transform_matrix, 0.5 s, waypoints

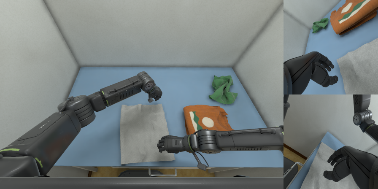R 249 -109 882, 0 21 -98, 14 97 21, 24, tips 12 21 104, 18 57 105, 4 58 105, -10 58 102, -23 59 92. L 528 -69 882, 0 21 -98, -41 89 19, 22, tips 13 -22 104, 18 -57 106, 4 -56 105, -11 -57 102, -24 -59 91. Base. Head 0 54. Camera 126 -2 1499, 58 0 -82, 0 -100 0
right matrix: -0.990 0.142 -0.004 0.249 0.138 0.968 0.211 -0.109 0.033 0.208 -0.978 0.882; gripper: 0.024; thumb: 0.012 0.021 0.104; index: 0.018 0.057 0.105; middle: 0.004 0.058 0.105; ring: -0.010 0.058 0.102; little: -0.023 0.059 0.092
left matrix: -0.914 -0.406 -0.002 0.528 -0.397 0.894 0.209 -0.069 -0.083 0.192 -0.978 0.882; gripper: 0.022; thumb: 0.013 -0.022 0.104; index: 0.018 -0.057 0.106; middle: 0.004 -0.056 0.105; ring: -0.011 -0.057 0.102; little: -0.024 -0.059 0.091
base: 0.000 0.000 0.000
head: 0.000 0.951

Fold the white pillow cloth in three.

right matrix: -0.995 0.098 -0.002 0.246 0.098 0.995 0.037 -0.138 0.006 0.036 -0.999 0.850; gripper: 0.027; thumb: 0.012 0.020 0.104; index: 0.018 0.059 0.105; middle: 0.004 0.059 0.105; ring: -0.010 0.059 0.102; little: -0.023 0.061 0.092
left matrix: -0.914 -0.406 0.002 0.526 -0.405 0.912 0.061 -0.105 -0.027 0.055 -0.998 0.850; gripper: 0.026; thumb: 0.013 -0.020 0.105; index: 0.018 -0.059 0.106; middle: 0.004 -0.058 0.105; ring: -0.011 -0.059 0.102; little: -0.024 -0.061 0.091
